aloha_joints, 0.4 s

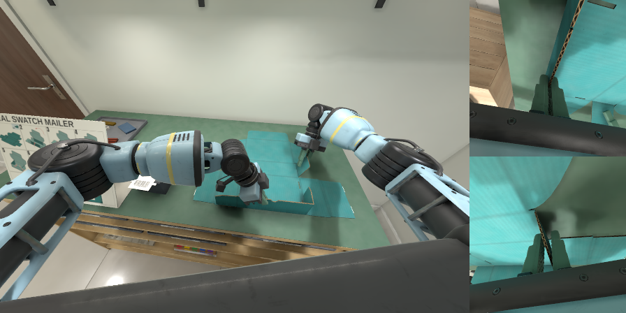R joints 86 31 -69 38 90 -107 -160, 534 -343 915, -42 27 -87, -26 -95 -17, 12. L joints 97 7 -97 95 91 -56 -19, 372 -132 952, -12 -46 -88, 97 -25 -1, 3. Torso joints 486. Base. Head -7 46. Camera 133 -9 1411, 69 -8 -72, -12 -99 0
[1.689, 0.129, -1.688, 1.654, 1.583, -0.982, -0.337, 0.02, 1.495, 0.542, -1.208, 0.666, 1.579, -1.866, -2.795, 0.11, 0.486, 0.000, 0.000, 0.000, -0.119, 0.799]

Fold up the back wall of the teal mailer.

[1.686, 0.117, -1.690, 1.634, 1.597, -0.995, -0.361, 0.00, 1.557, 0.389, -1.298, 0.439, 1.469, -1.918, -2.822, 0.05, 0.486, 0.000, 0.000, 0.000, -0.120, 0.799]
